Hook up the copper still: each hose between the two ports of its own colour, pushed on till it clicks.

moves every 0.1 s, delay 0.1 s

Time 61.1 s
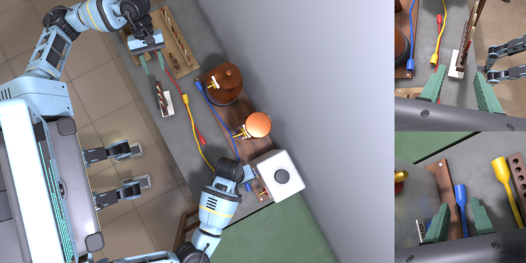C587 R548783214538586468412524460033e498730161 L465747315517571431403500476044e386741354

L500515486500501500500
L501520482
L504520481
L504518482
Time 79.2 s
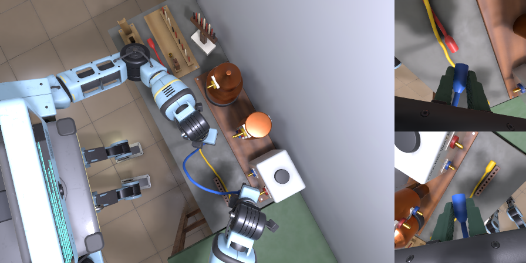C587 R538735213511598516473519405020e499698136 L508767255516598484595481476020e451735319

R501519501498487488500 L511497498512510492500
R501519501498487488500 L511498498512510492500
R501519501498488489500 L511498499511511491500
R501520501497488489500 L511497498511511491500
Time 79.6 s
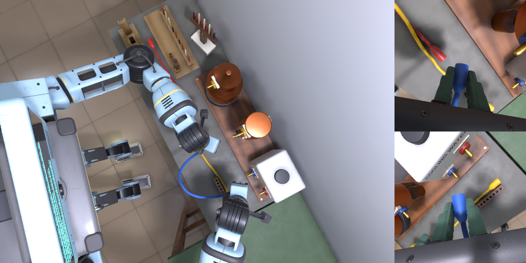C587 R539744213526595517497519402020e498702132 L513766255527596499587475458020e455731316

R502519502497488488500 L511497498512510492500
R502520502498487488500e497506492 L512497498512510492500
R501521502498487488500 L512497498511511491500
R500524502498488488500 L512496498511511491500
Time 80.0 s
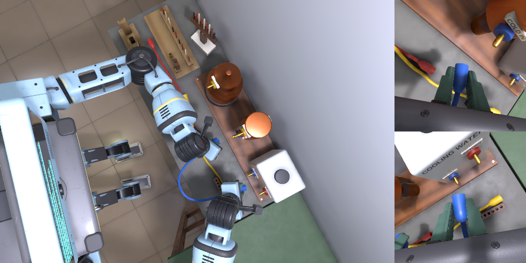C587 R539753214538590520519513403020e497706129 L518765254540591510575474439020e458727314

R499534503498489490500 L512497499512510491500
R500543503498490491500 L513498501512510491500
R502546504499491492500 L514500504511510492500
R505543506499493493500e499520504 L514500506510510493500
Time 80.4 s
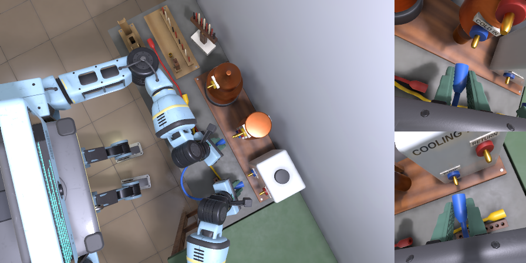C587 R539767215548584525537506407020e495714127 L524763254555582518560477423020e459724312

R510529508499494494500 L512500506508508494500
R514514509499494495500 L508501504506505495500
R510504505499496497500 L504500502
R503501501 L501500500501501499500
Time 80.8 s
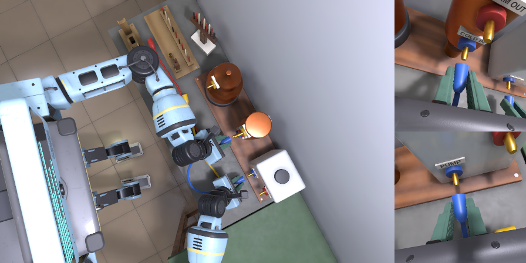C587 R543781218553580529547501412020e495720129 L529764256564574521548482414020e459723313

hold
hold
R502500502 L500498501
R505501503 L500497501
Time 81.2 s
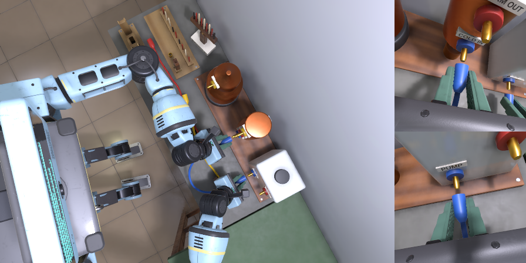C587 R544781219554579529548500412020e495720130 L529764256565573521547483414020e459723313

R505501503 L502497502
R504501502 L503499502
R505500503 L505499503
R507500504 L507500504
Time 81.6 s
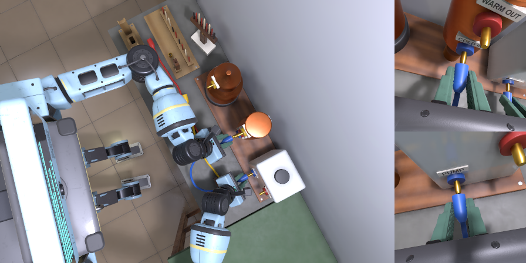C587 R546781220554579529548500412020e496720131 L530763257565573521547483414020e459722314

R510499505 L510500505
R511499506 L511500506
R513500507 L514499507
R517500509 L518500509
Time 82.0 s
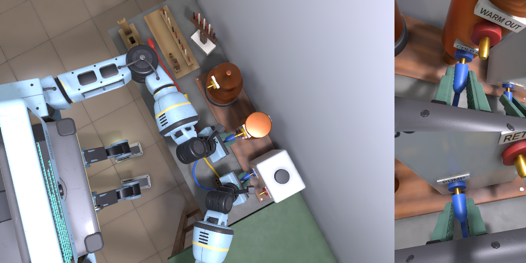C587 R549781221553580529548499412020e497720134 L533763258565573521547483414020e459722314

R517500509 L518499509
R520500511 L520500510
R520500511 L521500511
R519500510 L520499510
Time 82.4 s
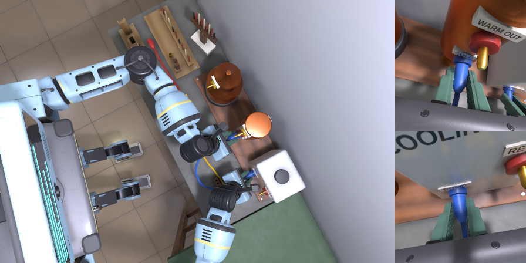C587 R551781222552581528548499412020e497720137 L535763260563575521547484413020e459722313

hold
R518500510 L519500510
R513500507 L514500507500499497500
R508500504e499498497 L508500504
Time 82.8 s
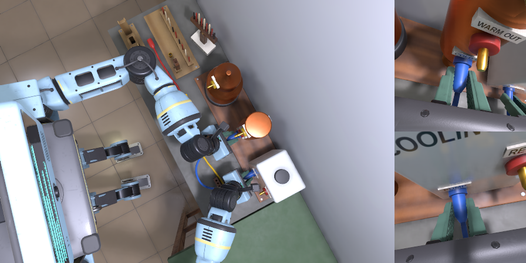C587 R551781222551581527548499412020e498720138 L535763260563575520547484413020e459722313

R503500502 L504500502
R500500501 L501500500
R499500500 L499500500
R498500500 L498500499
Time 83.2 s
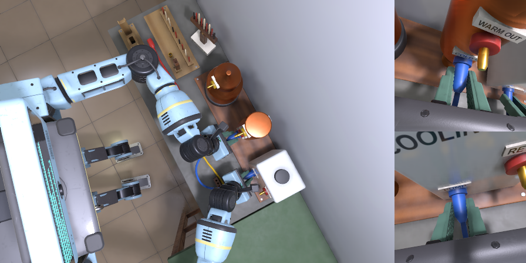C587 R551781222553580528548499412020e498720136 L535763260564574521547483414020e459722314

hold
R497500500
hold
hold
R497500499500500500524 L497500499500500500524
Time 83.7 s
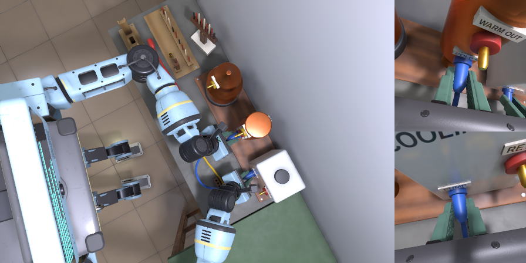C587 R551781222554579529548499412020e497720135 L535763260565573521547483414020e459722314

hold
hold
hold
hold
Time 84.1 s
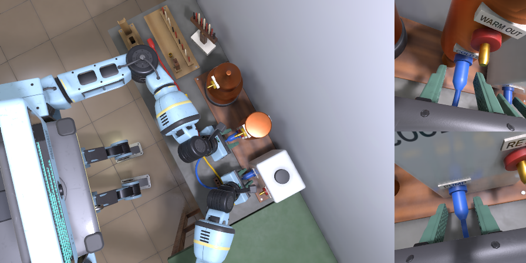C587 R550781222554579529548499412044e497720135 L534763259565573521547483414044e459722314

hold
hold
hold
R496495498500501501500 L491490498500499500500
R492489496500502503500 L482481498500497501500
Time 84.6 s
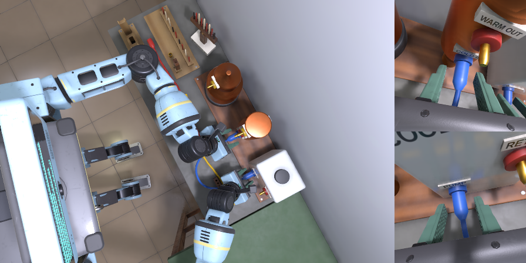C587 R550781222554579529548500412044e497720135 L534763259565573521547483414044e459722314

R489484494501504504500 L474477508500494501500e497487511
R487483494501505505500 L469479522500492501500
R488484497500506507500 L468482534499491501500
R490488499500507508500 L469486541499490502482e483483532
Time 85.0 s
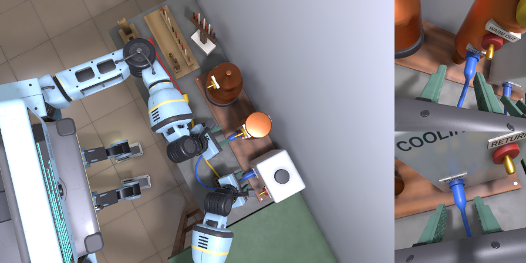C587 R546775219551582527543503410044e496717132 L524754263563574526554483418044e457718319

R492492501501508509500 L470487544500489502500e481477533
R494494502501508509500 L470487544500489501500e478475533
R494495503500507509500 L469488544499489502500e475480532
R494494504500507508500 L468488544499489502500e472485530
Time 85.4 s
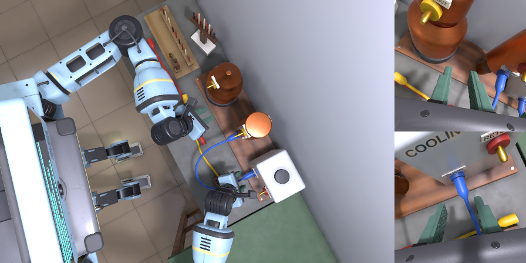C587 R542771220542588522532509406044e497715134 L510748281557575534566483427026e449709333

R495494503501507507500 L468489544500489502500e469482529
R495495502501506507500 L468491544500488502500e467483528
R496497501500505506500 L468494544499486502500e466492525
R497498501500504505500 L468499545499485503500e466497522
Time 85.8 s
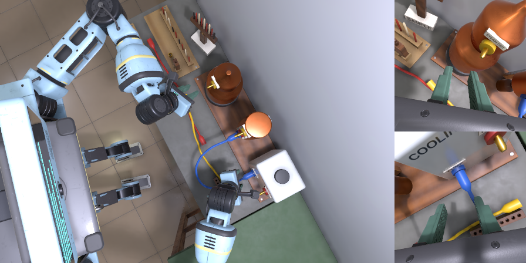C587 R540769221534592519521513403044e499713137 L496742300549576542578484440026e435702346

R499497502500503503500 L469503544499483503500e467492519
R499500501 L469508541499482502500e469495515
L472511536499482502500e473501512
L474516532499482503500
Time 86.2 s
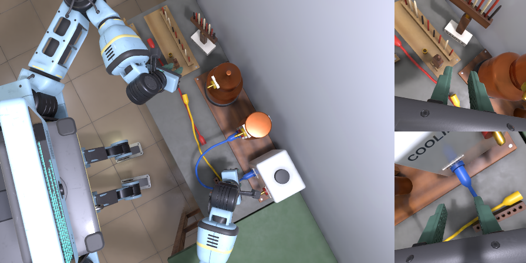C587 R539768222530594518515513402044e499713138 L482744320534579551591486461026e420700355

L477520529499482503500
L480522526499482502500
L482525522499482502500
L483527520499482503500
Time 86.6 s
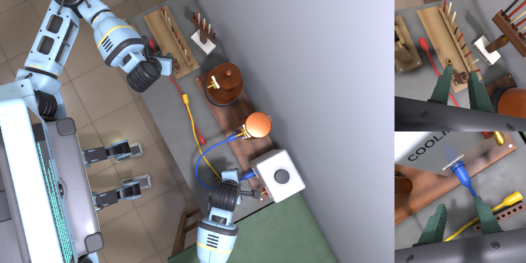C587 R539768221530594518516513402044e499713138 L470753334514581557599489491026e410705359

L484528519499482503500
L484528518499482502500
L484528517499482502500
L484528517499482502500e495506501
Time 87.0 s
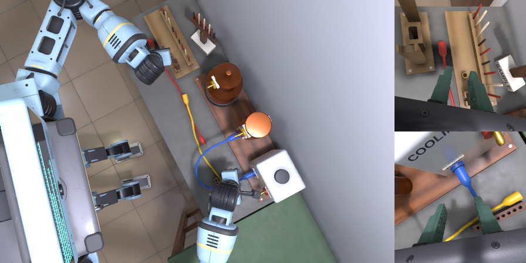C587 R539768221530594518516513402044e499713138 L464764341497582558598492516026e408709359

L485530518499483502500
L486531517499484502500
L489529514499488502500
L493523510500493501500
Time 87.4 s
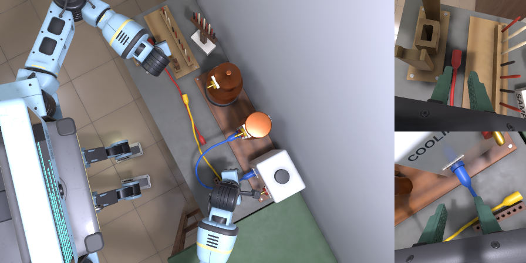C587 R539768221530594518516513402044e499713138 L457777349479582554591496541026e406713360

L497513505500497500500
hold
hold
hold
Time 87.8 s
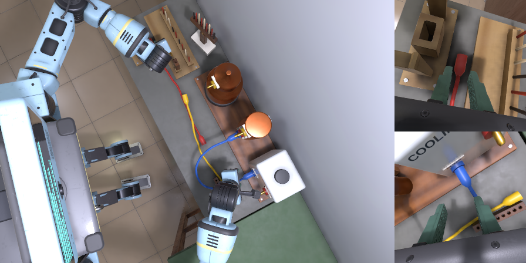C587 R539768221530594518516513402044e499713138 L455784352475582552588497547026e405715359

hold
L497509505
L494518511500501500500
L493520513
L494518512
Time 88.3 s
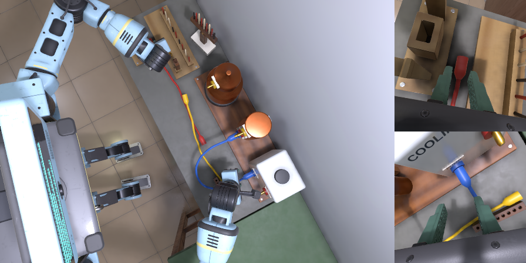C587 R539768221530594518516513402044e499713138 L454788354475582552588497547026e404716360

L496512508
L496510508500501499474
hold
R499499502
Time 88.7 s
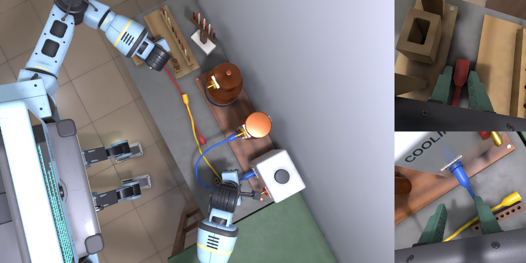C587 R539768221530594518515513402044e499713138 L453792356475581553588497547021e404717359

hold
hold
hold
L500503499
L504501493498502498510
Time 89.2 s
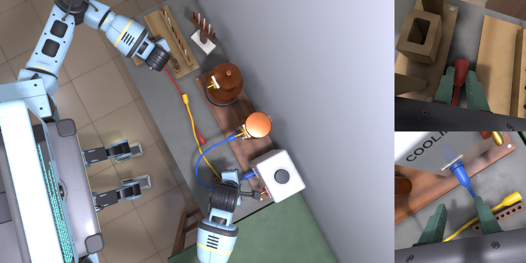C587 R539768221530594518516513402044e499713138 L453792356474581553588497548019e404717359

L504500492498502499506
L503499495
hold
L500500500501500500500
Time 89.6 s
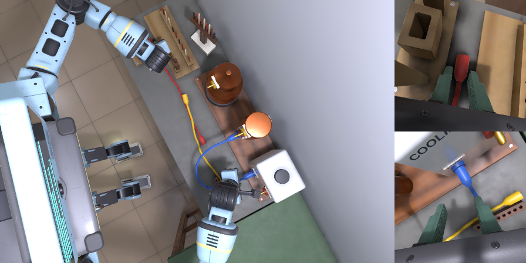C587 R539768222530594518516513402044e499713138 L454792354476582552589497546025e405718359

L499501502504499502500e506499499
L498502504507499504500
L498502504507499504500
L497502504505499502500
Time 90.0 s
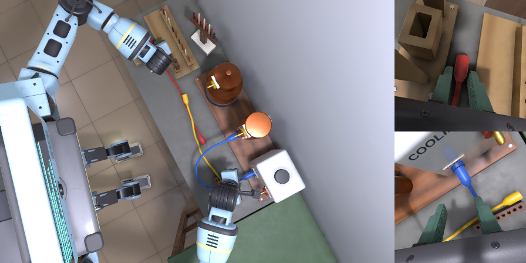C587 R539768222530594517516513402044e499713138 L453792355473578557588497547025e407718358

L498501503503500501500
L499501501
hold
L500500499500500500475
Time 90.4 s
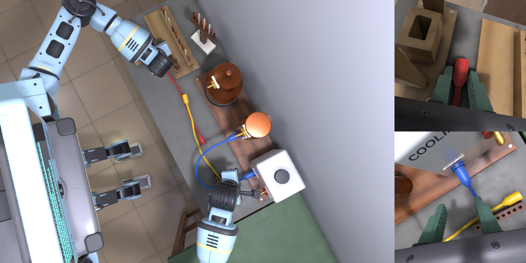C587 R539768221531594518516513402044e499713138 L453793356471574560588496547025e409719358

hold
L500500500
hold
hold
hold
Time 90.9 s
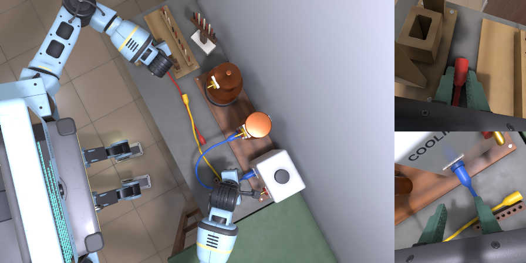C587 R539768221530594518516513402044e499713138 L453793356471574560588496547019e409719358

R498498502501502503500 L500489500498500499500
R496495505501505506500 L500476500496500498500
R493492507501507507500 L499468502492500496500
R492492509501508509500 L498465502489500495500
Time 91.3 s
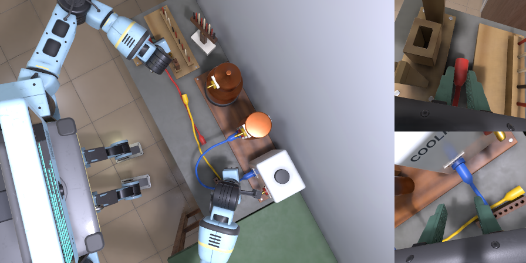C587 R537766223526595517510515402044e499713139 L453786356473578557588496547019e406717359

R491491510501509510500 L499462503486500493500
R491490511501510511512 L499461503485501492500
R491489511501510511500 L498460504484501492500
R491489511501510510500 L498459505484500493500
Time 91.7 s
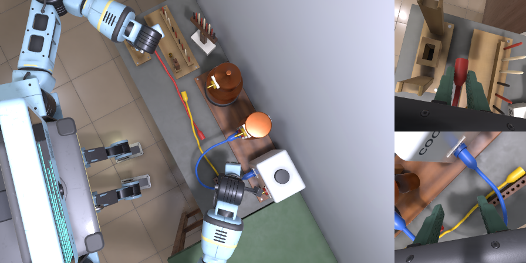C587 R534762227513598516493517402056e501711145 L452769357483590539588497547019e393709362

R490488512501509510500 L497457506484500492500
R490488513501509511500 L497455506484500492500
R489485515502510511500 L498454504484500492500
R488484517502510511500 L501453500485501492500
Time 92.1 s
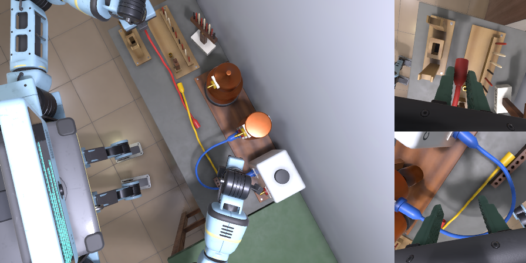C587 R529756233500599517476516404056e501710151 L451750359494599515588498548019e380704362

R487482518501510511500 L504454494485501493500
R485480520501510510500 L507457487485500493500
R484478522501509510500 L511459481486500493500
R484477524501509511500 L513460477487501494500e511492501
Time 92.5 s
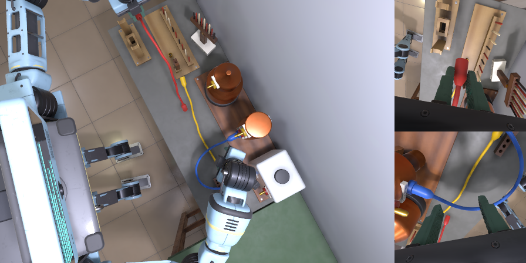C587 R523748241487597520459513410056e502708159 L454730356506600493588498548019e377701362

R483475526501510511500 L514461475488501494500e513491501
R482473527502510511500 L514461475488500494500e513491501
R481474527502509510500 L513462475487500494500e514493501
R481471528501509510500 L514460475487500493500e514492500
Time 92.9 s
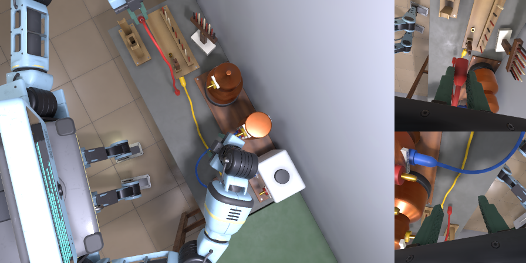C587 R515737253474593525444506417056e501704169 L460712345515596475588499547019e383697362

R481472528501509510500 L514461476487501494500e515492500
R482473528502509510500 L513463477488501494500e515491498
R483485524501509510500 L510470480490500495500e512493498
R485495520501508509500 L508477486492500496500e508495499
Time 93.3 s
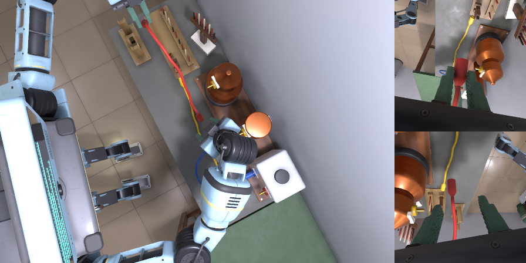C587 R507725265464588530433498426056e499699179 L466695334523588458589499547019e391693362

R489506514501506507500 L504488493e504498498
R493511508501505505500 L501496498e500499499
R497509503
hold
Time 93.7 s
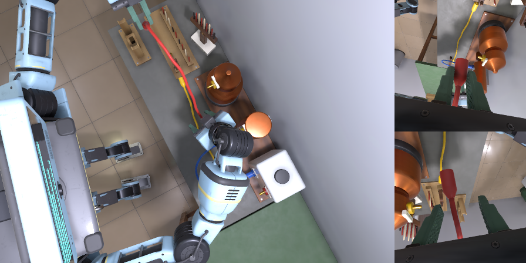C587 R503728271459584535427492432056e498702183 L467691332525585453588500547019e393692361

R500500500 L500501500
L500501500
hold
hold
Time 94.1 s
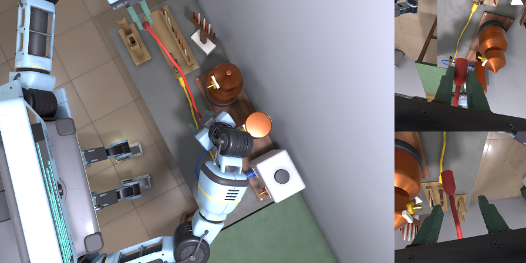C587 R503728271459584535427493432056e498702182 L467691332525585453588500547019e393692361

hold
hold
hold
hold
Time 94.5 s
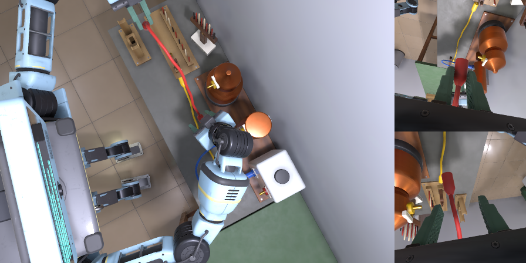C587 R503728271459584535427493432056e498702182 L467691331525585453588499547019e393692361

hold
hold
hold
hold
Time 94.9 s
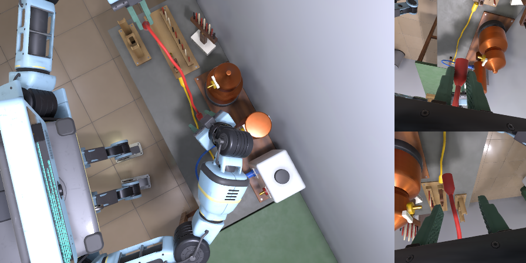C587 R503728271459584535427493432056e498702182 L467691331525585453588499547019e393692361

hold
hold
hold
hold
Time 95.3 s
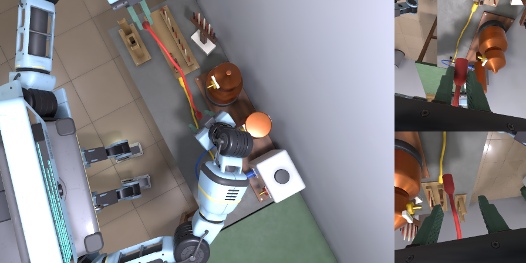C587 R503728271459584535427493432056e498702182 L467691332525585453588499547019e393692361

hold
hold
hold
hold
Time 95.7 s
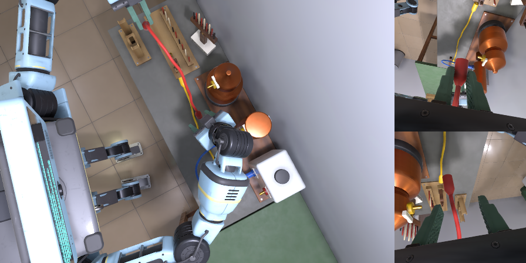C587 R503728271459584535427493432056e498702182 L467691332525585453588499547019e393692361

hold
hold
hold
hold
